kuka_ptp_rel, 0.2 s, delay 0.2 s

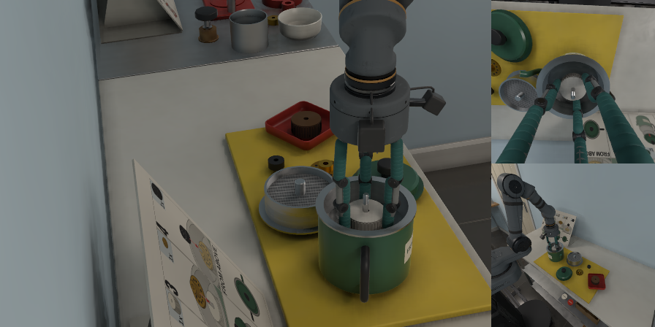R joints 2 -10 6 140 -10 39 -61, 440 25 113, 0 0 -100, -85 52 0, 51. Torso joints 803. Base. Camera 513 933 815, 8 -82 -56, -100 -6 -6

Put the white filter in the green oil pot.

PTP_REL {A1 -0.19, A2 0.00, A3 -0.17, A4 0.13, A5 -0.09, A6 0.03, A7 0.30}
GRIP(67.6)
